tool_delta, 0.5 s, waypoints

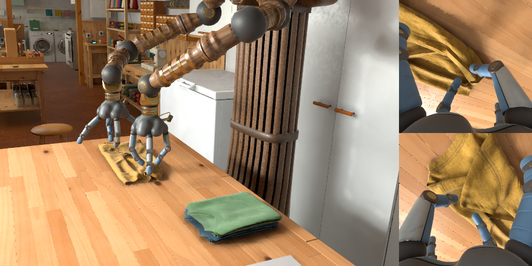R -349 529 1630, 0 100 0, 45 0 -89, 55, tips 0 -38 179, 140 0 161, 0 37 179, -140 0 161. L -168 529 1404, 0 100 0, 99 0 11, 35, tips 0 27 179, 140 0 160, 0 -28 179, -138 0 161. Base. Camera 1440, 1 28 96, 100 -3 0

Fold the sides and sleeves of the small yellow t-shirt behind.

R499500531500500500501t500501500i500500500m500500500r500500500 L499501528500500500501t500500500i499500500m500500500r498500499 B500500500
